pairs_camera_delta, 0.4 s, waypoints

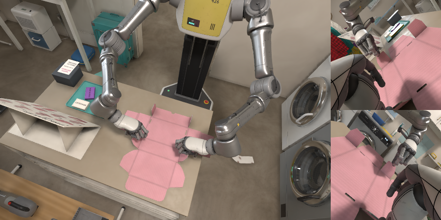R -134 128 908, 14 70 70, 94 12 -31, 27, tips 15 20 121, 17 80 123, 7 47 80, -11 43 71. L 88 194 878, -32 56 76, 90 43 6, 26, tips 15 -21 121, 17 -80 123, 7 -47 81, -11 -43 71. Base. Camera 896, 5 -55 -84

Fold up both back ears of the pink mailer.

R: position x=+44 y=+13 z=-4 rotation rx=-1.5 ry=+4.7 rz=-4.4 grip=-8 thumb thumb_x=+1 thumb_y=+7 thumb_z=+0 middle middle_x=+0 middle_y=+0 middle_z=+0 ring ring_x=+0 ring_y=+0 ring_z=+0 | L: position x=-43 y=-12 z=+8 rotation rx=+2.4 ry=-4.5 rz=+4.2 grip=-7 thumb thumb_x=+1 thumb_y=-6 thumb_z=+1 index index_x=+0 index_y=-1 index_z=+0 middle middle_x=+0 middle_y=+0 middle_z=+1 ring ring_x=+0 ring_y=+0 ring_z=+0 | base forward=+0 left=+0 turn_left=+0.0
